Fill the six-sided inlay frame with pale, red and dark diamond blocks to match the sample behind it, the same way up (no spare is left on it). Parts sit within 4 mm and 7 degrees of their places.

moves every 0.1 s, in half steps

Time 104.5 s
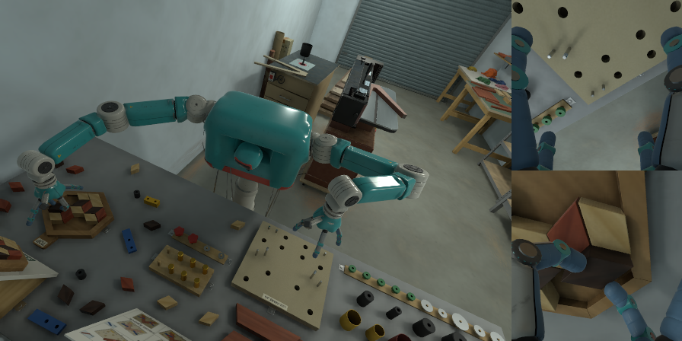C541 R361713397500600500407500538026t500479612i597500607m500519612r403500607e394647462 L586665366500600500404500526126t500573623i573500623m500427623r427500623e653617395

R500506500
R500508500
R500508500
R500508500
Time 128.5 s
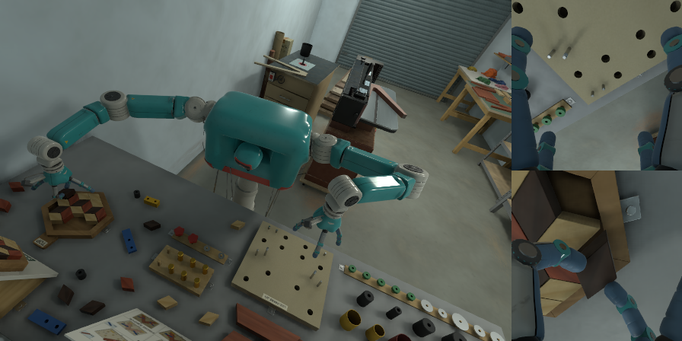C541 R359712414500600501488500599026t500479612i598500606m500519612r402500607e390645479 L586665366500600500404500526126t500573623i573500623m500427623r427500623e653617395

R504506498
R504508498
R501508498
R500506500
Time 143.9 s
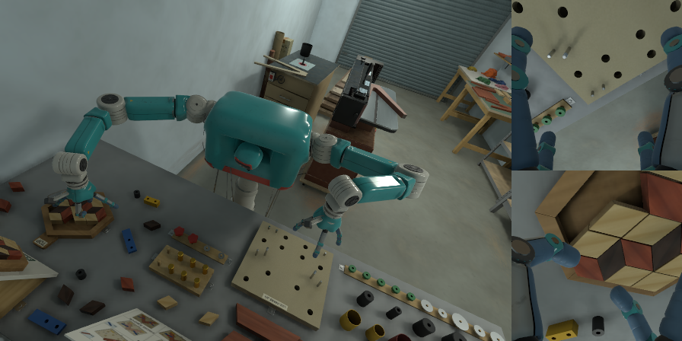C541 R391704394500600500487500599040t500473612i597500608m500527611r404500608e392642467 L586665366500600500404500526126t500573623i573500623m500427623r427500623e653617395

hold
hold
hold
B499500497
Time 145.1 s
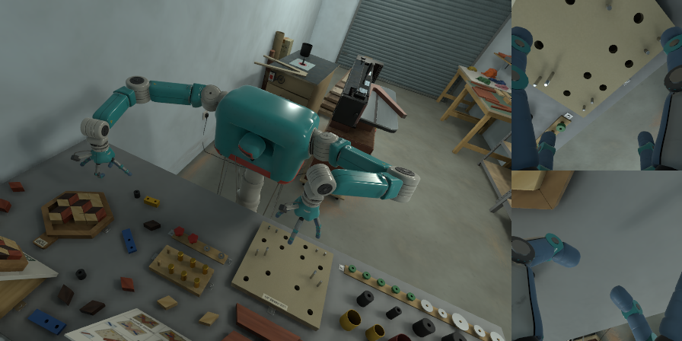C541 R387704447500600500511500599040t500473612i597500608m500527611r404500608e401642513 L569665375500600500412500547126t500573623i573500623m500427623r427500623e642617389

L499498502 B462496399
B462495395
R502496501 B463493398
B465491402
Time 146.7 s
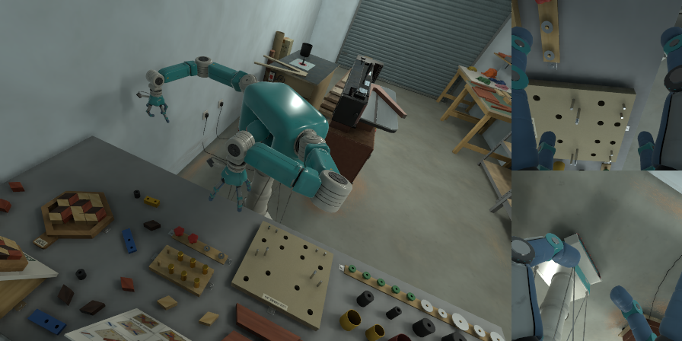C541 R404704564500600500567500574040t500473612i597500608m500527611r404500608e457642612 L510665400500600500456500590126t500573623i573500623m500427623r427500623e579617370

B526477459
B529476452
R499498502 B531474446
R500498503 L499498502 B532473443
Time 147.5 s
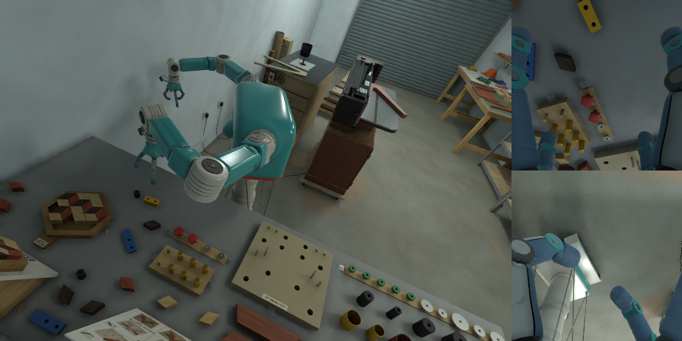C541 R415704615500600500592500540040t500473612i597500608m500527611r404500608e483642636 L442665422500600500498500600126t500573623i573500623m500427623r427500623e494617365

B524463463
B520461472
R500498500 L503498500 B516459482
B511458493
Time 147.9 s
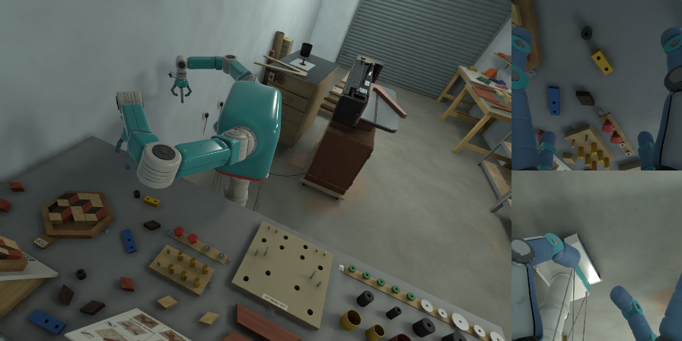C541 R422704630500600500596500527040t500473612i597500608m500527611r404500608e493642641 L422665435500600500512500599126t500573623i573500623m500427623r427500623e463617372

R501496498 B506457504
hold
R504494498 L507496498
R501494496500498500500
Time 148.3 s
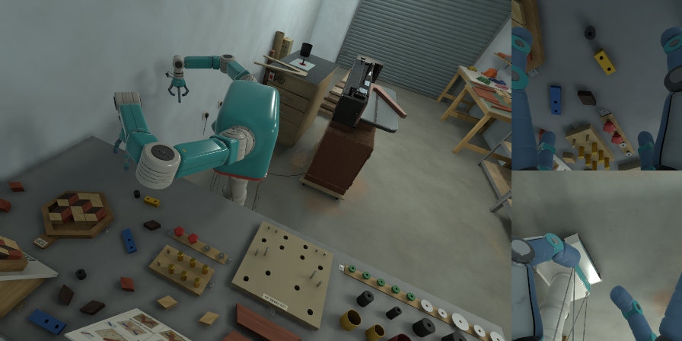C541 R417704627500600500596500529040t500473612i597500608m500527611r404500608e489642641 L423665432500600500509500600126t500573623i573500623m500427623r427500623e462617372

R502498501
hold
hold
hold
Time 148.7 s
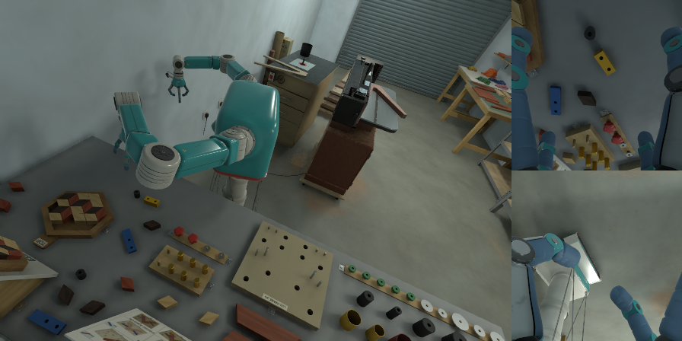C541 R417704628500600500596500529040t500473612i597500608m500527611r404500608e489642641 L422665433500600500509500600126t500573623i573500623m500427623r427500623e462617372

hold
hold
hold
B500500500
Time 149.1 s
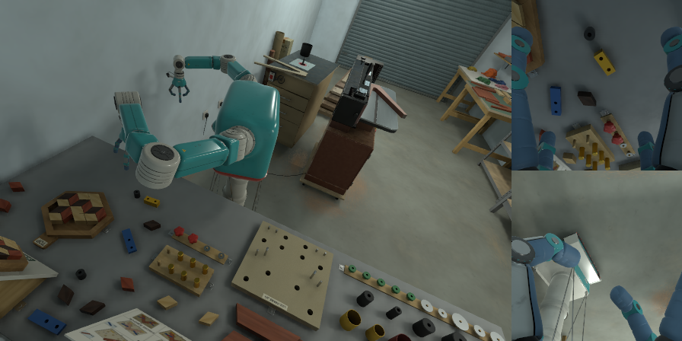C541 R418704628500600500596500529040t500473612i597500608m500527611r404500608e490642641 L422665433500600500510500600126t500573623i573500623m500427623r427500623e462617372

Li505500498r495500498
Li512500494r488500494
R508496503 L502496504i516500491r484500491
L506494502i514500492r486500492
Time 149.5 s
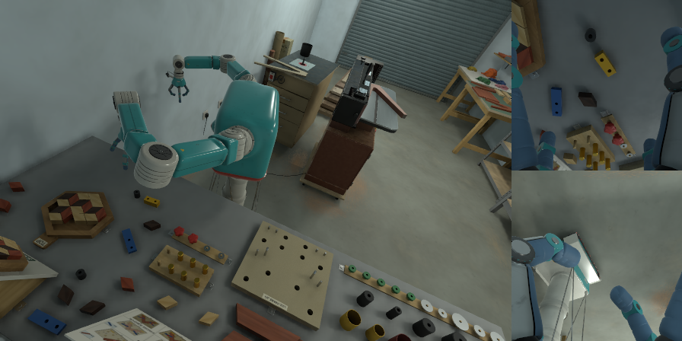C541 R418704629500600500596500529040t500473612i597500608m500527611r404500608e489642641 L422665433500600500510500600126t500573623i584500617m500427623r416500617e461617372

R501498498 L503498500i511500492r489500492
L500500497i510500492r490500492
R497498498 L502498497i505500496r495500496
L504496498r498500498
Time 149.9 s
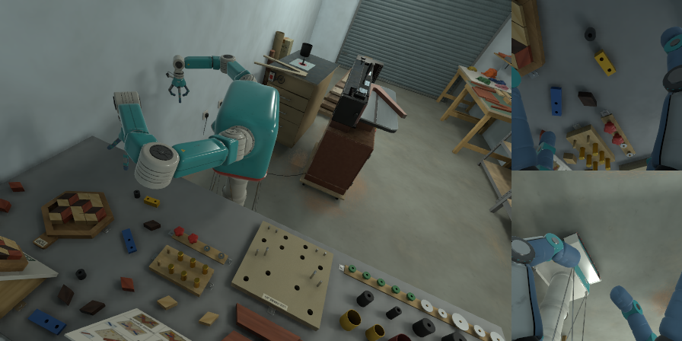C541 R418704628500600500596500529040t500473612i597500608m500527611r404500608e489642641 L422665433500600500510500600126t500573623i593500611m500427623r407500611e462617372

R503486500 L505500491t500494500i504500497m500506500r496500497
R502460501 L507512465t500488500m500512500
R500428500 L514522433t500488500m500512500
R502398497 L522532403t500490500m500511500
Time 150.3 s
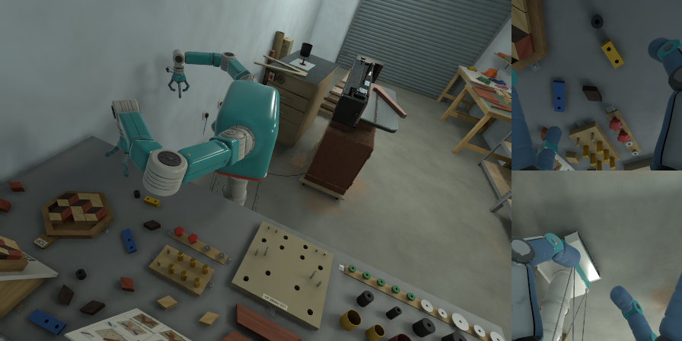C541 R418693628500600500596500529040t500473612i597500608m500527611r404500608e490639641 L424669423500600500510500600109t500561623i595500610m500439623r404500609e468618367

R505382494 L524538387t500493500m500511500
R506378489 L523540384t500495500m500511500
R511388473 L523542384500498500500t500495500m500511500
R526418437 L523542381t500495499m500511499
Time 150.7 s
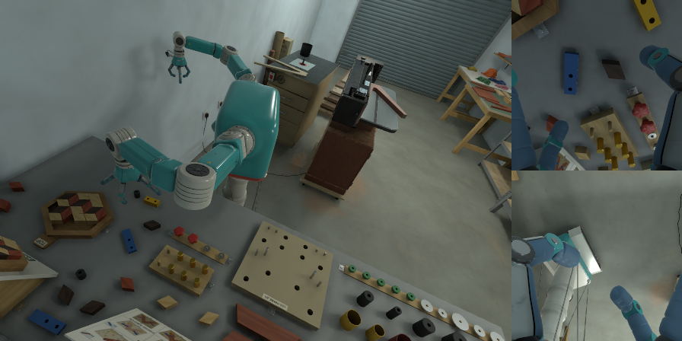C541 R420669624500600500596500529040t500473612i597500608m500527611r404500609e490630640 L429679397500600501509499600090t500554624i595500610m500451623r404500609e488617358

R539450406 L523540381t500493499m500511496
R544478390 L525540383498500499500t500492500m500512493
R544492387 L522540383t500492500m500513489
R544498387 L522540383500498500500t500492498m500512491
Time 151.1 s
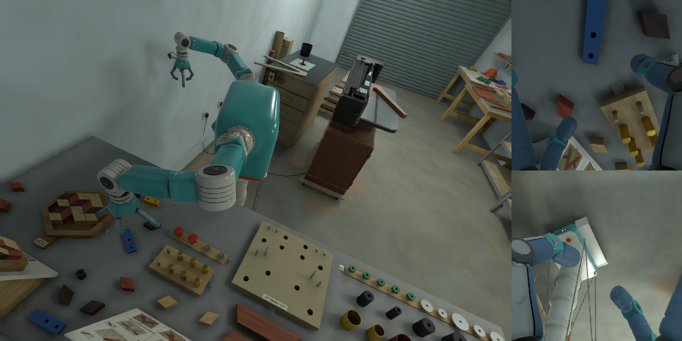C541 R430665600500600501596500529040t500473612i597500608m500527611r404500609e489627640 L433688371500600500508500600065t500545623i595500610m500466615r404500609e501614357

R540498395 L523540384t500492496m500506495
R533498417 L523544384t500490493m500504498
R521500446 L520552392t500488490m500503499
R510498475 L516570407t500488492m500502499
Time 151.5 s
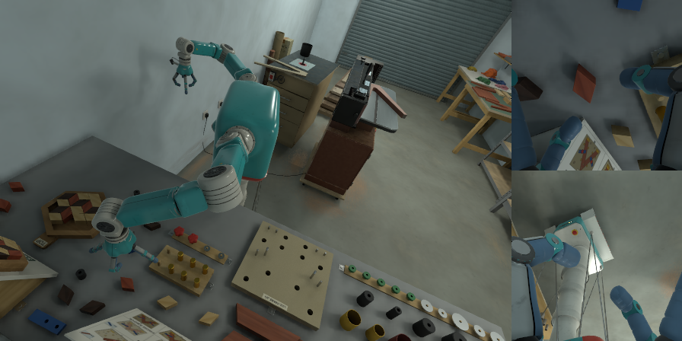C541 R436665584500600501596500529040t500473612i597500608m500527611r404500608e484628637 L438700347500600501508499600046t500532614i595500610m500472611r404500609e503614357

R503498492 L514582430t500490497i500500499m500512495r502500502
R502498501499500502500 L509574462t500504503i501500499m500501500r500500499
R502498501 L504554488t500503499
L501526498t500502498
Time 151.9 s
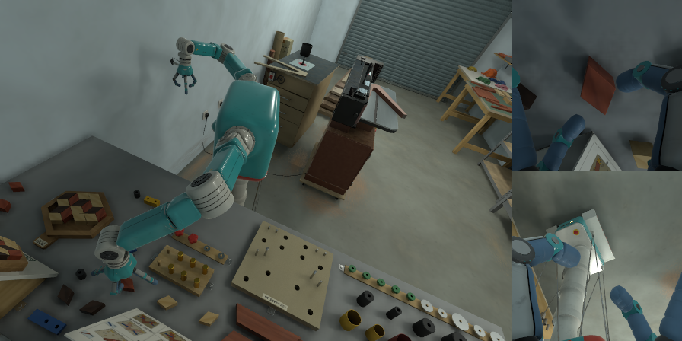C541 R436665584499600500596501529040t500473612i597500608m500527611r404500609e484628637 L439715339500600501508499600042t500530613i594500611m500475611r406500610e498620355

L500506500t500497497
Lt500500499m500502499
Lt500493497i500500499m500514493r499500499
L503502500t500493500i502500498m500505500r497500497
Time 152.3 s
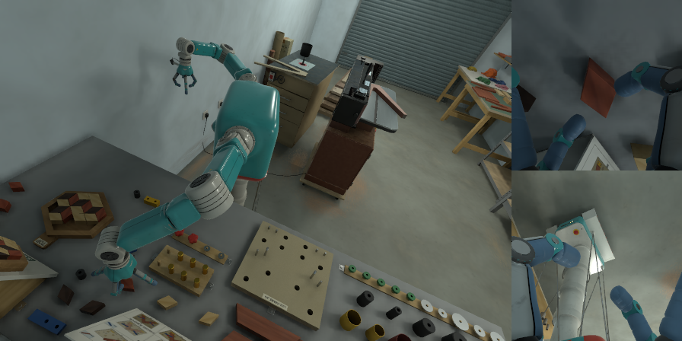C541 R436665584499600500596501529040t500473612i597500608m500527611r404500609e484628637 L439715339500600500508500600033t500526610i593500611m500480608r407500612e497620355

L507520498t500494500m500503501
L508532496t500497501m500501503
L506520499t500497500m500503501
Lt500497500m500504501
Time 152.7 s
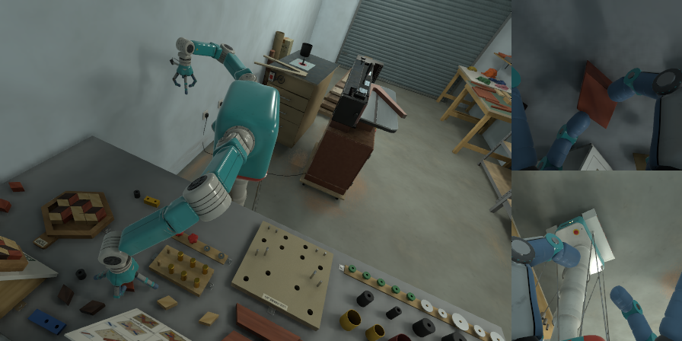C541 R436665584499600500596500529040t500473612i597500608m500527611r404500609e484628637 L440720339500600500508500600025t500521611i593500611m500483610r408500612e496622355

Lt500496500m500503501
Lt500498500m500503501
Lt500501500m500504501
L501492498m500504501
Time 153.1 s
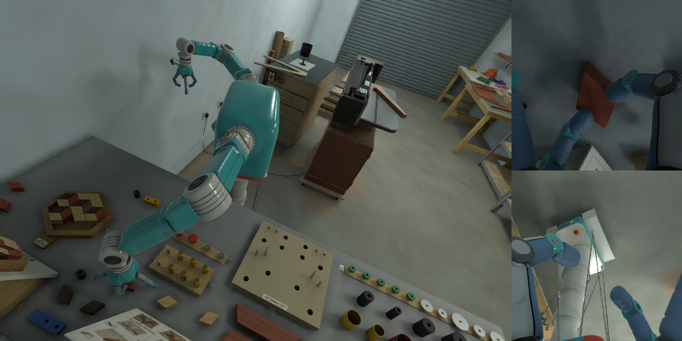C541 R436665584499600500596501529040t500473612i597500608m500527611r404500608e484628637 L440720339500600500508500600020t500520612i594500611m500486610r408500612e496622355

L501464498m500504501
L492436507500504500500m500504501
L469418527500512500500m500505500
L443420545500520500500m500505500
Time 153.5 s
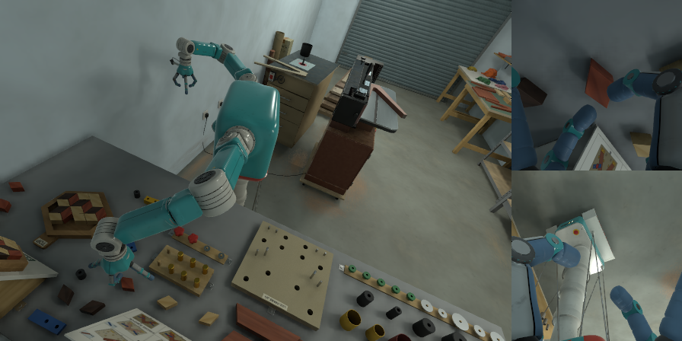C541 R436665584499600500596501529040t500473612i597500608m500527611r404500609e484628637 L436706343500600500514500599017t500521611i594500611m500491611r408500612e499618356

L416450559500528500500m500505500
L401480570500534500500m500505500e428528508
L396494574500540500500t500495498m500504497
L396494574500542500500t500498500m500501500
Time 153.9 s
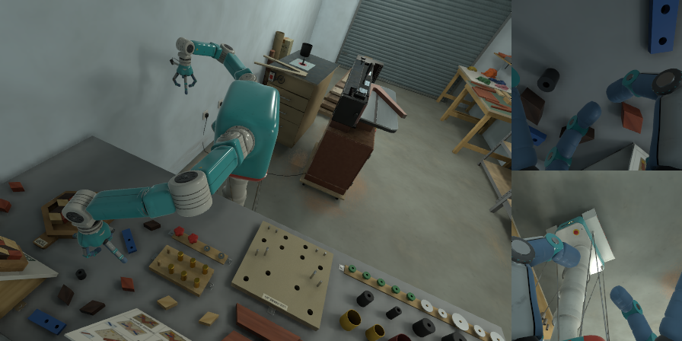C541 R436665584499600500596501529040t500473612i597500608m500527611r404500608e484628637 L414701358500600500540500591009t500519611i594500611m500496610r408500612e486623358

L399498576500544500500t500494500m500502500
L399498576500544500500t500495501
L396498576500542500500t500494500
L397500575500540500500t500495500
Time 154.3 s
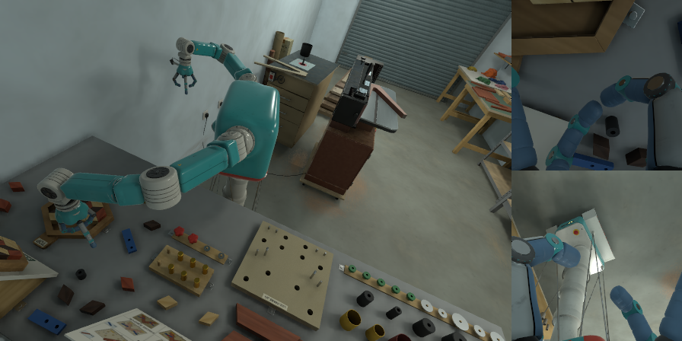C541 R436665584499600500596501529040t500473612i597500608m500527611r404500608e484628637 L391702375501600501568499574002t500513611i594500611m500497611r408500612e465631366

L398504573499536502500t500495500
L410512567499530502500t500495500
L439528546499520502500t500495500
L469534524499510502500t500495500
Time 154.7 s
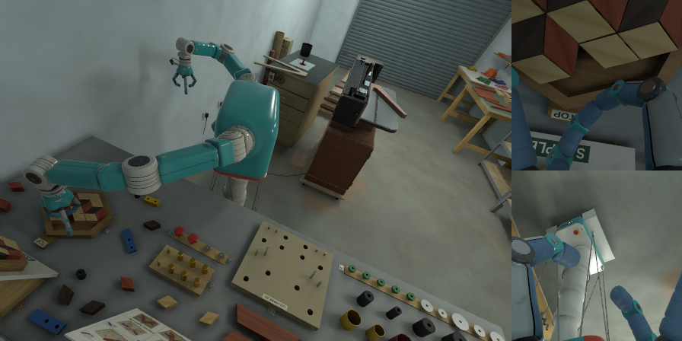C541 R436665584500600500596500529040t500473612i597500608m500527611r404500609e484628637 L374706387501600500581500559000t500508612i594500610m500497612r408500612e447639383

L490520507t500494500
Lt500497498i501500499m500504497r498500498
L501498498500500500500i499500501r499500499
hold
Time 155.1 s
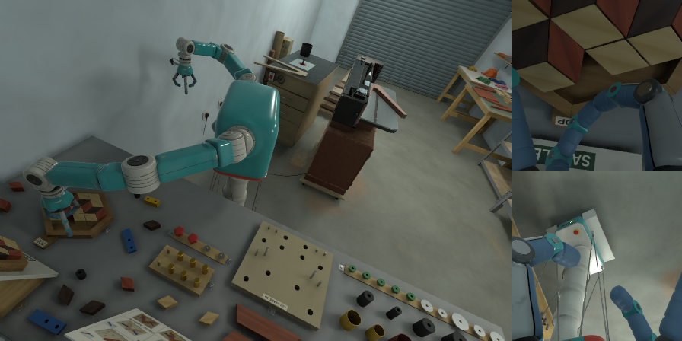C541 R436665584499600500596500529040t500473612i597500608m500527611r404500609e484628637 L373708387500600500581500558000t500506612i593500611m500496612r409500613e445641386

Lt500497498i499500501r499500499
L507490498t500498498m500503497r497500498
L523474487500494500500t500505499i500500499m500495499e521474473
L544464469502488501500t500515500i502500498m500483500
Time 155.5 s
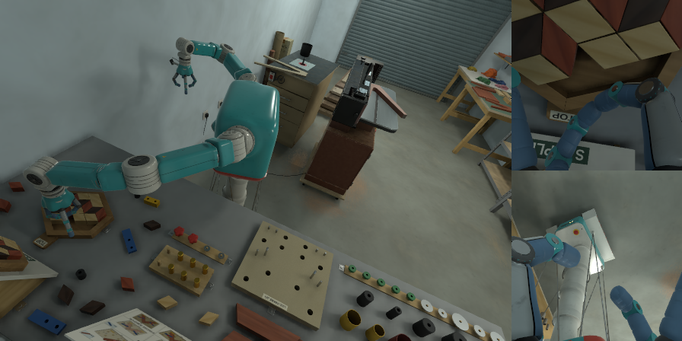C541 R436665584500600500596500529040t500473612i597500608m500527611r404500608e484627637 L376705385500600500579500561000t500508611i592500612m500495611r407500612e446639383

L573472448502478501500t500519500i503500497m500478500r496500496
L594488434500470500500t500516500i505500496
L600496428500464500500m500488500
L599498430500460500500i502500498
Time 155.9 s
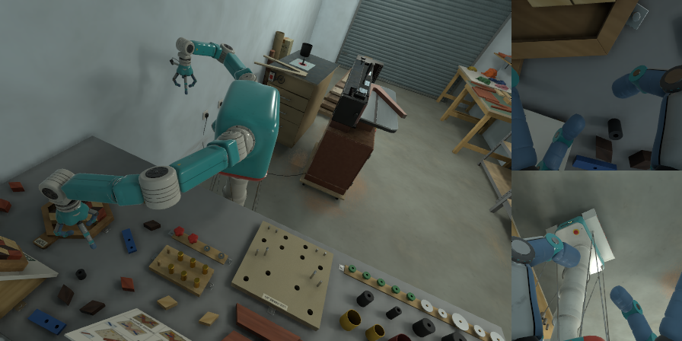C541 R436665584500600500596500529040t500473612i597500608m500527611r404500609e484627637 L396703371500600500563500578038t500526611i594500610m500475611r405500609e464631367

L599496430500458500500i503500497
L600496428500458500500
L600498428501458498500
L600498428501458498500
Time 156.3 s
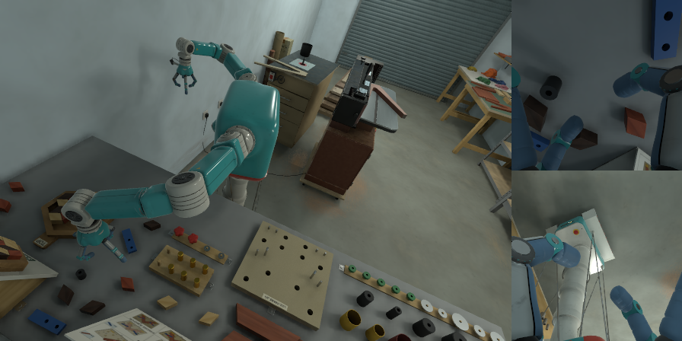C541 R436665584500600500596500529040t500473612i597500608m500527611r404500608e484627637 L418703355500600500535500594040t500527611i594500611m500473611r404500608e484624358

R502498501 L600500428500460500500
L595510432500466500500
L585536439500472500500
L568556451500478500500
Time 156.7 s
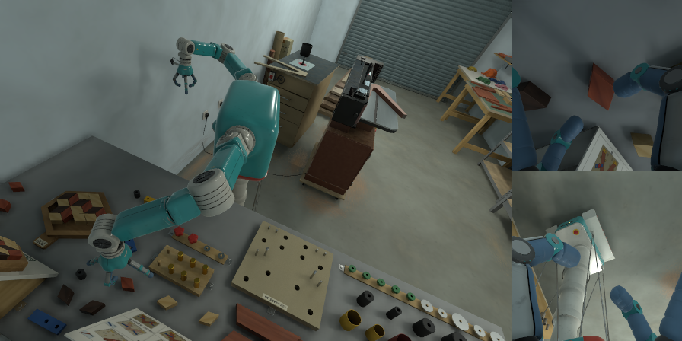C541 R436665584499600500596501529040t500473612i597500608m500527611r404500608e484627637 L438709341500600500510500599040t500527611i594500611m500473611r404500608e498618356

L536560472500488500500
L512550491
L503526500
hold
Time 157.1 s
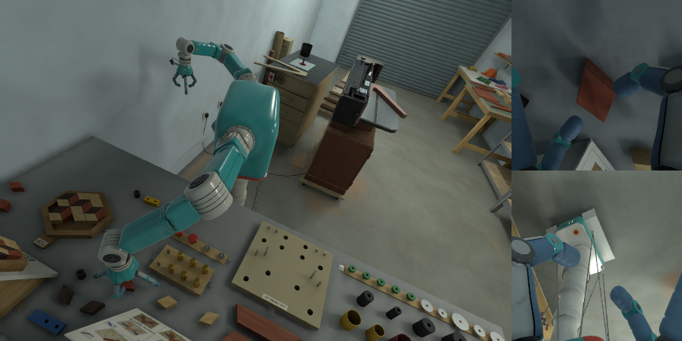C541 R436665584500600500596500529040t500473612i597500608m500527611r404500609e484627637 L440718339500600500507500600040t500527611i594500611m500473611r404500608e497621355

hold
hold
hold
hold
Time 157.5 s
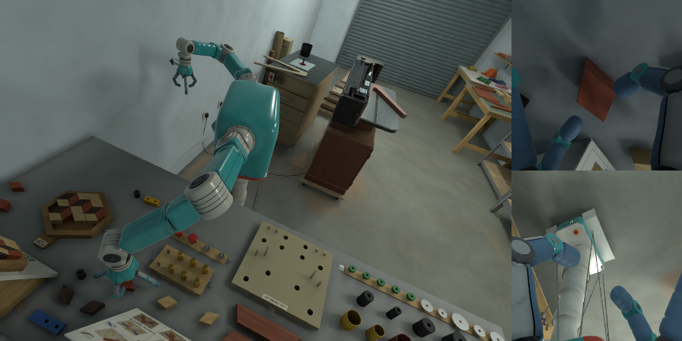C541 R436665584499600500596500529040t500473612i597500608m500527611r404500609e484627637 L440717339500600500507500600040t500527611i594500611m500473611r404500608e497621355

L500498500
L498498499
hold
L500496500
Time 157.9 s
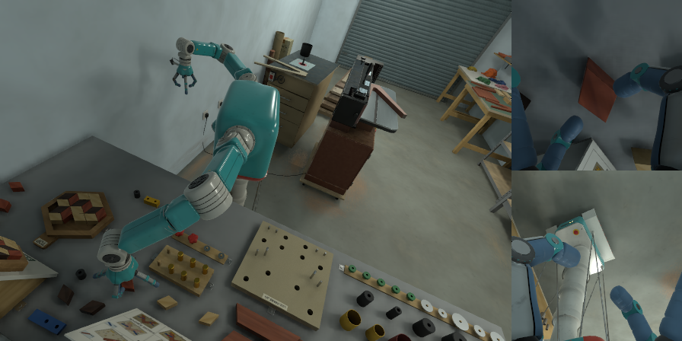C541 R436665584499600500596500529040t500473612i597500608m500527611r404500609e484627637 L440718339500600500507500600040t500527611i594500611m500473611r404500608e497621355

hold
Lt500497500i503500498m500501500
L503506500t500494500m500505500
L503514500
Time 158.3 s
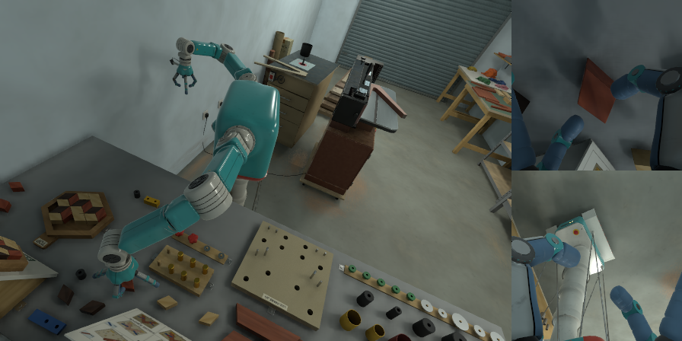C541 R436665584499600500596501529040t500473612i597500608m500527611r404500609e484627637 L440719339500600500507500600035t500523611i595500609m500475611r404500608e497621355

L503514500t500496500m500505500
Lt500497500m500505500
Lm500505500
Lt500502500m500505500
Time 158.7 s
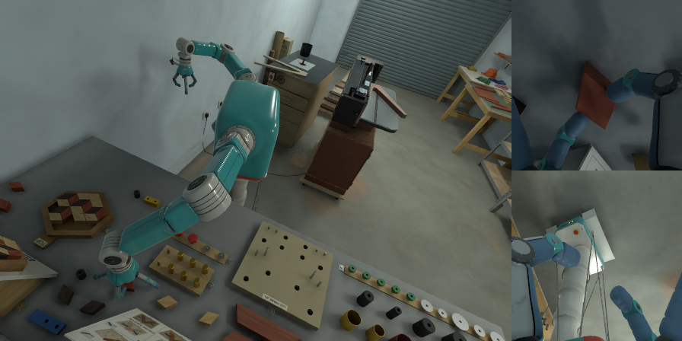C541 R436665584499600500596501529040t500473612i597500608m500527611r404500609e484627637 L440720339500600500507500600027t500520611i596500609m500480612r404500608e496622355

Lt500499498i499500501m500505497r500500501
Lt500498498i497500503r502500502
Lt500495498i496500504m500505497r503500503
L502496501t500494498r505500504
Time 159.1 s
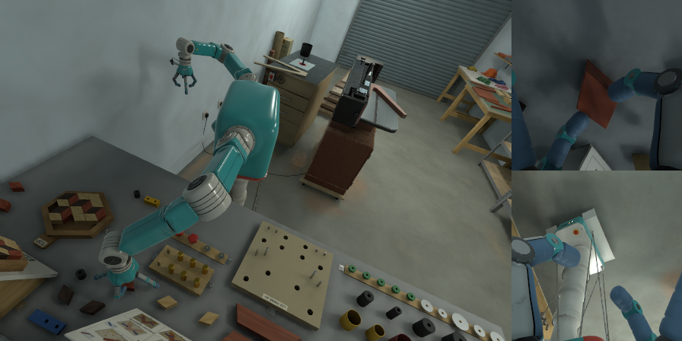C541 R436665584499600500596500529040t500473612i597500608m500527611r404500608e484627637 L440720339500600500507500600027t500521611i594500611m500481611r406500610e496622355

L502476501500502500500m500507497r505500504
L500448500t500494497i498500502m500508496r505500504
L482424514500506500500t500493496m500510494r505500504
L456414534500514500500i498500502m500511494r505500504
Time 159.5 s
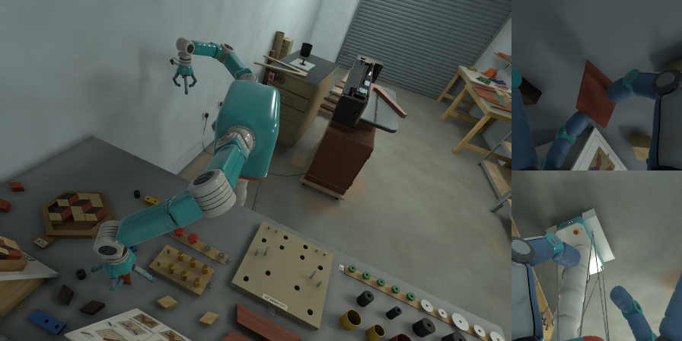C541 R436665584499600500596501529040t500473612i597500608m500527611r404500608e484627637 L438708341500600500511500599027t500520611i591500613m500480611r411500615e499618356

L430434552500524500500t500492496i498500502m500512493
L407466565500532500500
L397488572501538498500t500491495i498500501m500514492r501500500e420534512
L396496576501542498500
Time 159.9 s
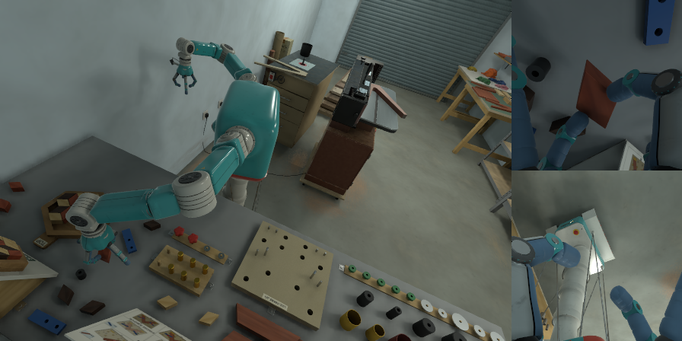C541 R436665584499600500596500529040t500473612i597500608m500527611r404500609e484628637 L417701356501600500536499593027t500520612i587500616m500480612r415500617e488622357

L396496576500544500500t500490493i499500501m500515490r501500500
L398498573499544502500t500489493m500516490r504500502
L397498575499544502500i501500499m500517489r506500503
L397498575500542500500t500488492m500518488r506500503
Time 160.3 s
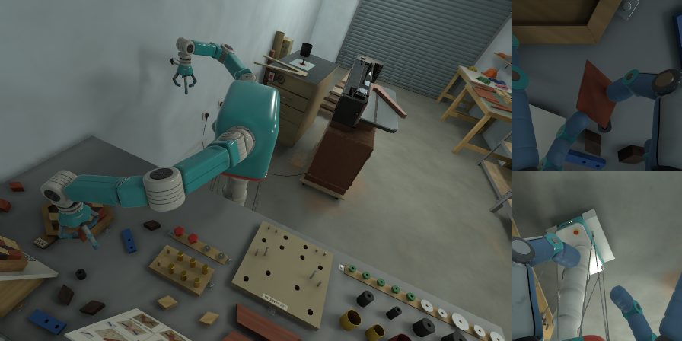C541 R436665584499600500596501529040t500473612i597500608m500527611r404500609e484628637 L394701372500600500565500576027t500520612i586500617m500480612r419500619e467630365

L400502574500538500500i499500500r505500503
L401508573502534501500
L423520557500524503500i502500499r504500502
L453534535499514502500
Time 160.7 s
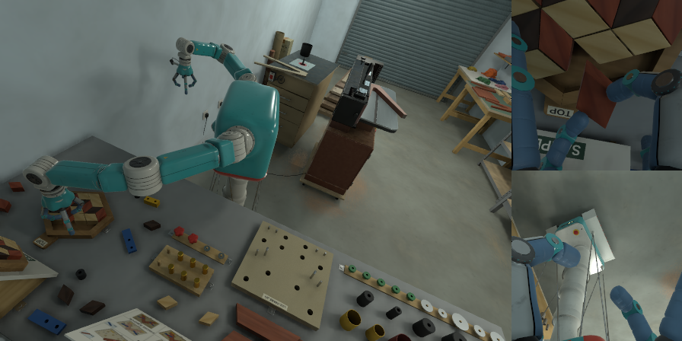C541 R436665585499600500596500529040t500473612i597500608m500527611r404500609e484628637 L375705386500600500580500560026t500520612i582500619m500480612r423500621e448638381

L479528514
hold
hold
hold
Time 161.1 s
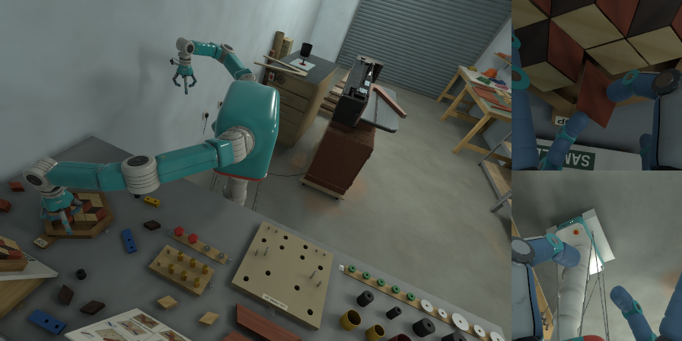C541 R436665584499600500596500529040t500473612i597500608m500527611r404500609e484628637 L373708387500600500581500559027t500520612i585500618m500480612r424500622e445641385

hold
hold
L503498500
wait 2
L503496500500502500500i504500497r497500498
Lr490500494
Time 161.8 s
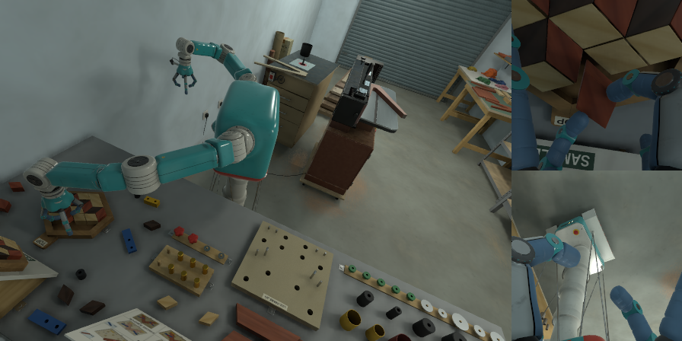C541 R436665584500600500596500529040t500473612i597500608m500527611r404500609e484628637 L374708387500600500581500558027t500520612i586500617m500480612r423500621e445641385

hold
Li504500497r490500494
Lr490500494
Lr490500493
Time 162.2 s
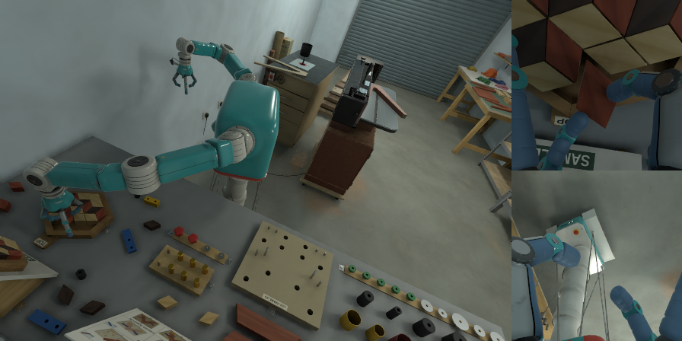C541 R436665584500600500596500529040t500473612i597500608m500527611r404500609e484628637 L374708387500600500581500558027t500520612i588500616m500480612r411500614e445641385

Li504500497r491500493
Lr492500493
Li504500497
hold
hold
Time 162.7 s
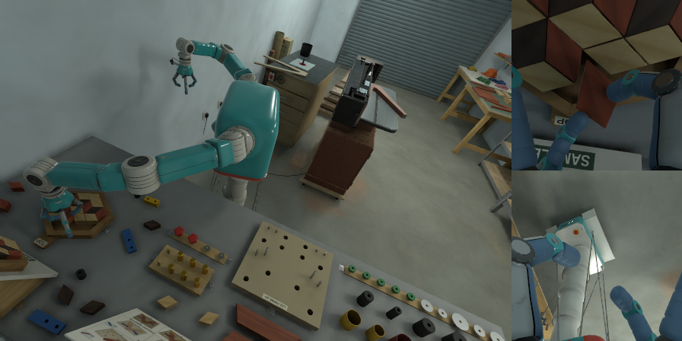C541 R436665584500600500596500529040t500473612i597500608m500527611r404500609e484628637 L374708387500600500581500558027t500520612i591500613m500480612r402500607e445641385

L500500500500498500500
L499504502
L499506502500498500500
L500508500
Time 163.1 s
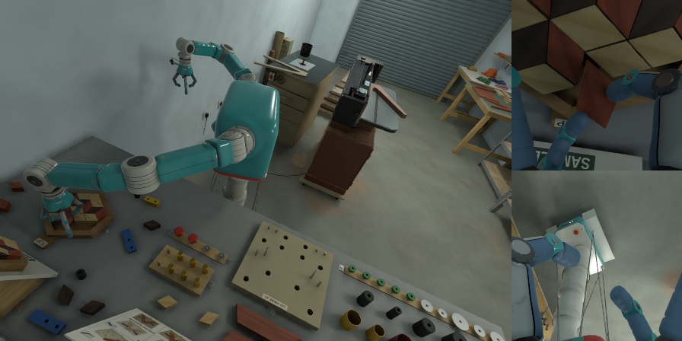C541 R436665584500600500596500529040t500473612i597500608m500527611r404500609e484628637 L373709387500600500581500559027t500520612i592500612m500480612r402500607e445642386

L501508498
L500506503
L500504507
L501506508
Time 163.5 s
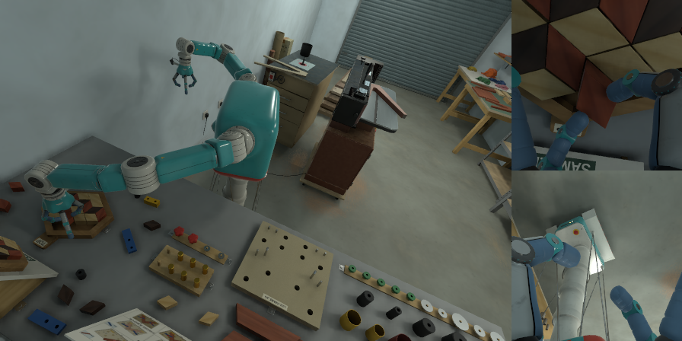C541 R436665584500600500596500529040t500473612i597500608m500527611r404500609e484628637 L373711388500600500581500559027t500520612i592500612m500480612r402500607e444643387

L501506506
L502506504
L502506501
L503506500
